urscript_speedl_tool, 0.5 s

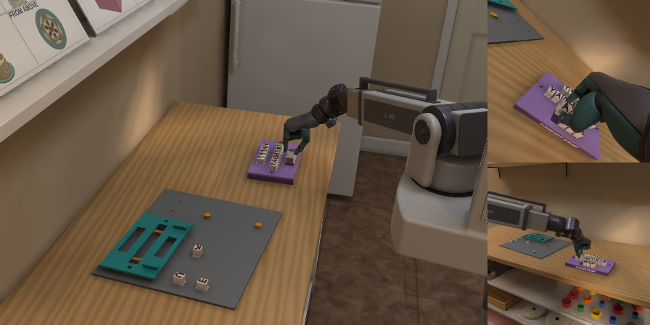R 194 872 1797, -13 99 2, -98 -13 17, 2, tips 14 31 122, 16 64 122, 7 33 70, -7 29 64, -17 31 57. Base. Camera 1753, 2 46 89, 100 -5 0

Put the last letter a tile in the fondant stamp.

speedl(in_tool([-0.016, -0.003, 0.014, 0.00, -0.01, 0.03]), a=5)
rq_move(255)
set_thumb([0.000, 0.000, 0.000])
set_index([0.000, 0.000, 0.000])
set_middle([0.000, 0.000, 0.000])
set_ring([0.000, 0.000, 0.000])
set_little([0.000, 0.000, 0.000])
set_base([0.000, 0.000, 0.000])
